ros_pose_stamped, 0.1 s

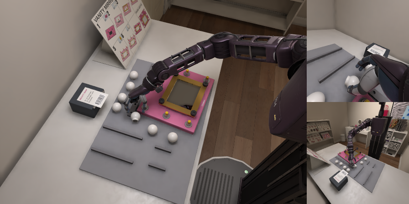R 590 -6 75, -13 45 -88, 96 29 0, 51, tips 12 8 104, 20 72 105, 5 71 105, -8 34 56, -18 33 50. Base. Camera 374 517 943, 15 -55 -82, -95 -32 4
pose: {position: {x: 0.5899, y: -0.0060, z: 0.0745}, orientation: {x: -0.577, y: -0.780, z: -0.146, w: 0.193}}
gripper: {position: 0.0509}
thumb: {thumb_x: 0.0124, thumb_y: 0.0083, thumb_z: 0.1044}
index: {index_x: 0.0198, index_y: 0.0722, index_z: 0.1052}
middle: {middle_x: 0.0053, middle_y: 0.0714, middle_z: 0.1051}
ring: {ring_x: -0.0082, ring_y: 0.0338, ring_z: 0.0555}
little: {little_x: -0.0182, little_y: 0.0333, little_z: 0.0497}
base: {forward: 0.0000, left: 0.0000, turn_left: 0.000}

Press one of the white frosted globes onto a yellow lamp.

pose: {position: {x: 0.5900, y: -0.0059, z: 0.0718}, orientation: {x: -0.576, y: -0.779, z: -0.148, w: 0.199}}
gripper: {position: 0.0521}
thumb: {thumb_x: 0.0124, thumb_y: 0.0074, thumb_z: 0.1044}
index: {index_x: 0.0198, index_y: 0.0723, index_z: 0.1052}
middle: {middle_x: 0.0053, middle_y: 0.0710, middle_z: 0.1051}
ring: {ring_x: -0.0084, ring_y: 0.0336, ring_z: 0.0553}
little: {little_x: -0.0180, little_y: 0.0333, little_z: 0.0492}
base: {forward: 0.0001, left: -0.0001, turn_left: 0.000}
